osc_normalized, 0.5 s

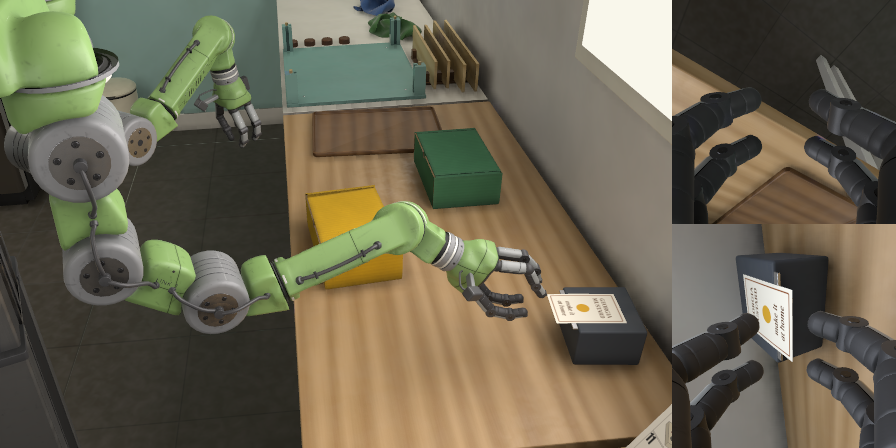R 704 -338 974, 75 -39 -53, -47 24 -85, 31, tips 18 -23 147, 18 24 147, -18 24 147, -18 -23 146. L 460 417 1001, 16 4 -99, -26 97 0, 30, tips 18 24 147, 18 -23 146, -18 -23 146, -18 23 147. Base. Camera 60 -1029 1711, 34 77 -55, 91 -42 -3

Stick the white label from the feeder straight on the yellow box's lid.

[0.229, -0.052, -0.166, 0.000, 0.000, 0.000, 0.51, 0.000, 0.000, 0.000, 0.000, 0.000, 0.000, 0.000, 0.000, 0.000, 0.000, 0.000, 0.000, -0.002, 0.001, 0.001, 0.000, 0.000, 0.000, 0.52, 0.000, 0.000, 0.000, 0.000, 0.000, 0.000, 0.000, 0.000, 0.000, 0.000, 0.000, 0.000, 0.000, 0.000, 0.000]
